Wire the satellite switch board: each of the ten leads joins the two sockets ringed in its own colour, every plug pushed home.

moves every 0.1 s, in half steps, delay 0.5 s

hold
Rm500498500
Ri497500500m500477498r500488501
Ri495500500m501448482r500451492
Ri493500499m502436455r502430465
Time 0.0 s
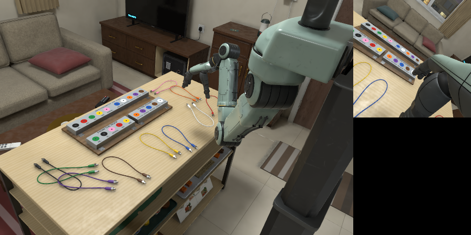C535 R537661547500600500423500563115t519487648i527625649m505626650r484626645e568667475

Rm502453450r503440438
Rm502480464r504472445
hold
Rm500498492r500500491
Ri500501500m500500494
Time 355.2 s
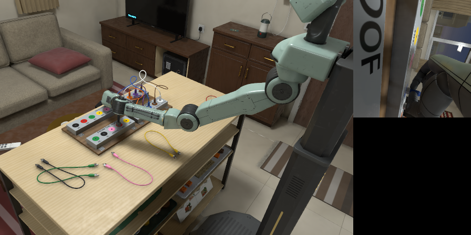C535 R434712586525546585405494532000t520543628i524567632m508554575r486552568e530672504

hold
R502504500t505517490i504482488r500500499
R502498500t504513493i503486491
R502492500t503509496i502489494
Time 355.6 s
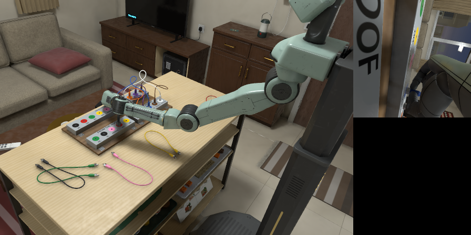C535 R434712586526547585405495532000t520543628i524567632m508554575r486552568e530673504

R502488498t503507497i502492495
R502482500t502505497i501493496
R500478500t501504498i501494497
Rt499504498i500495497r500500501
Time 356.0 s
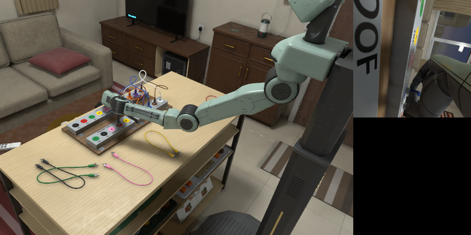C535 R434712586526547584405495532000t520543628i525567632m508554575r486552567e530673504

Rt499503498m500500501
Ri501496498m500500503r500499502
Rt499503498m500499504r500499503
Rt499503499i501497498m500499504r500498503
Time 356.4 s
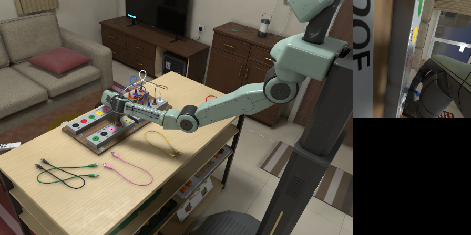C535 R434710586526547584405496532000t523542629i525566632m508554575r486552567e530673504

R502498500m500499503r500499503
R502500500t499502499i500498499
Rt500501500i500499500m500500499r500501499
Rt500499500i499500500
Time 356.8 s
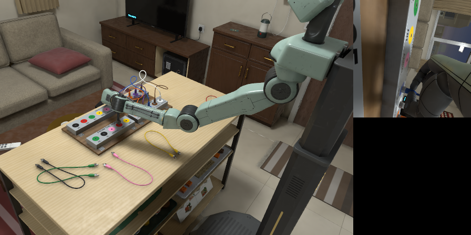C535 R434709586526547584405496532000t523541629i525566632m508554578r486551569e530673504

Ri500501500
Rt500498500
Rt500498500i500502500
Rt500496500i500504500
Ri499507500m500500503r500499503
Rt500499500i499506499m500500506r500498505
Rt500501500i500503499m500500507r500499506
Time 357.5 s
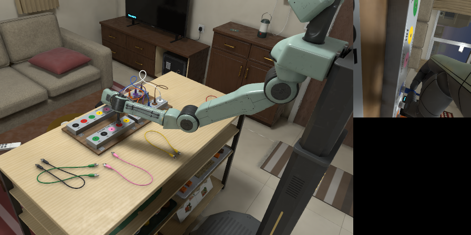C535 R434709586526547584405496532001t523540629i525567632m508553579r486551570e530673504

R498500496t500501500i500501499m500500506r500499506
R493494480m500499504
R488488461m500500503r500499503
R483480447
R482472437
